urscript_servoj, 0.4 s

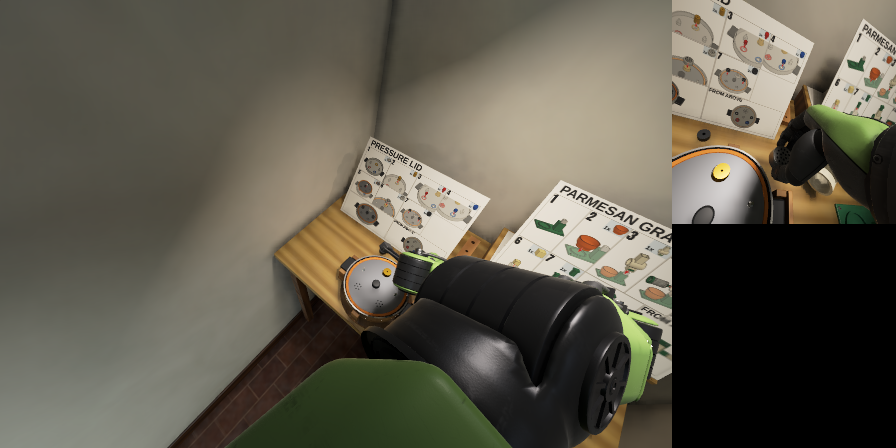R joints -40 45 131 -99 126, 213 -404 151, 10 -1 -99, -12 -99 0, 28, tips 15 26 124, 24 68 125, 6 69 125, -10 42 56. Torso joints 907. Base. Head -37 54. Camera 108 -44 812, 46 -35 -81, -61 -80 0
servoj([-0.7026, 0.7902, 2.2784, -1.7308, 2.2056])
rq_move(181)
set_thumb([0.015, 0.026, 0.124])
set_index([0.024, 0.068, 0.125])
set_middle([0.006, 0.069, 0.125])
set_ring([-0.010, 0.042, 0.056])
set_torso([0.907])
set_base([0.000, 0.000, 0.0000])
set_head([-0.6498, 0.9496])

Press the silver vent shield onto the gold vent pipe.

servoj([-0.7169, 0.8450, 2.2611, -1.5508, 1.9809])
rq_move(221)
set_thumb([0.016, 0.043, 0.119])
set_index([0.022, 0.059, 0.123])
set_middle([0.005, 0.060, 0.122])
